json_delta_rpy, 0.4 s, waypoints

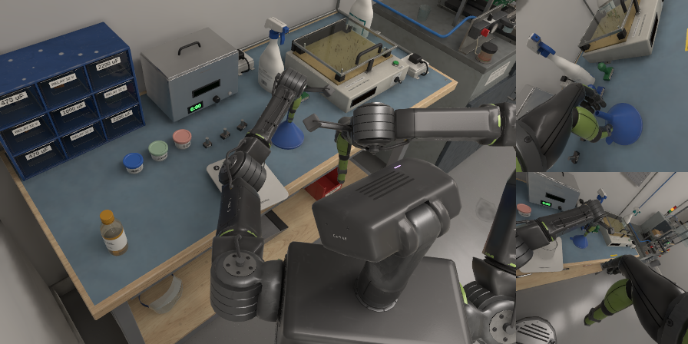R 360 37 317, 0 0 -100, 100 0 0, 96, tips 15 -12 123, 21 106 124, 4 106 125, -13 107 122, -28 104 102. L 726 144 107, 0 1 -100, -100 -1 0, 37, tips 15 -21 124, 21 -72 126, 4 -73 125, -13 -73 122, -28 -75 109. Camera -297 184 1004, 65 3 -76, 10 -99 5

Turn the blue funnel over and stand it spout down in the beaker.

{"right": {"position": {"x": -0.1, "y": 0.1, "z": 0.0}, "rotation": {"roll": 0.0, "pitch": -0.1, "yaw": 0.0}}, "left": {"position": {"x": 0.6, "y": -0.3, "z": -13.3}, "rotation": {"roll": 0.0, "pitch": -0.1, "yaw": 0.0}, "thumb": {"thumb_x": -0.1, "thumb_y": -0.2, "thumb_z": -0.5}, "index": {"index_x": 0.0, "index_y": 0.1, "index_z": -0.1}, "middle": {"middle_x": 0.0, "middle_y": 1.4, "middle_z": 0.0}, "ring": {"ring_x": 0.0, "ring_y": 0.1, "ring_z": -0.7}, "little": {"little_x": 0.1, "little_y": 0.2, "little_z": 0.0}}}
